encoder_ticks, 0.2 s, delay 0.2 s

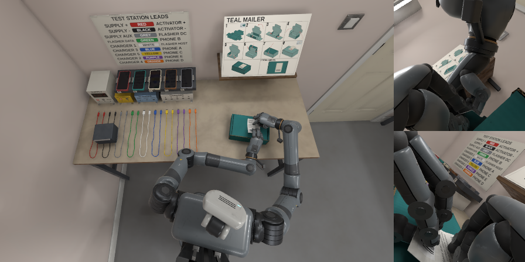R joints 32 36 -7 91 91 -72 -49, 639 -155 904, 18 44 -88, 29 83 48, 0, tips 23 44 81, 24 48 124, 6 44 75, -13 40 67. L joints 54 8 -72 95 132 88 -104, 567 -171 916, 90 6 -42, -43 11 -90, 1, tips 16 -42 123, 24 -56 126, 6 -62 126, -14 -58 120. Torso joints 568. Base. Camera 67 38 1940, 39 13 -91, 23 -97 -3
2412,2457,1973,3082,3086,1226,1486,0,23,44,81,24,48,124,6,44,75,-13,40,67,2662,2134,1233,3133,3547,3055,869,1,16,-42,123,24,-56,126,6,-62,126,-14,-58,120,568,0,0,2048

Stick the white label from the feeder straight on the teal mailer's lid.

2411,2455,1969,3076,3083,1227,1482,0,23,44,80,24,45,123,6,44,76,-13,40,67,2662,2133,1234,3131,3548,3053,870,5,16,-42,122,24,-61,127,6,-67,125,-14,-63,120,568,0,0,2048
